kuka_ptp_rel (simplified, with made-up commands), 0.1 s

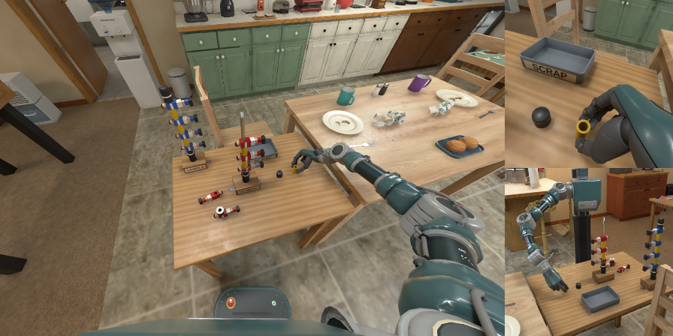R joints 53 46 -69 63 109 -40 -15, 632 -206 30, -15 45 -88, 95 30 -1, 19, tips 15 25 125, 24 59 126, 6 58 125, -10 42 59, -22 41 54. Torso joints 640. Base. Head 0 51. Camera 130 -4 655, 62 1 -78, 1 -100 0

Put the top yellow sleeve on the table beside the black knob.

PTP_REL {A1 0.39, A2 0.15, A3 0.36, A4 -0.36, A5 0.33, A6 -0.99, A7 -0.53}
GRIP(31.3)
SET_thumb({thumb_x 0.0, thumb_y -4.0, thumb_z 0.0})
SET_index({index_x 0.0, index_y 6.6, index_z -0.5})
SET_middle({middle_x 0.0, middle_y 6.3, middle_z 0.1})
SET_ring({ring_x 0.0, ring_y -1.1, ring_z 1.8})
SET_little({little_x -0.2, little_y -0.1, little_z 1.5})
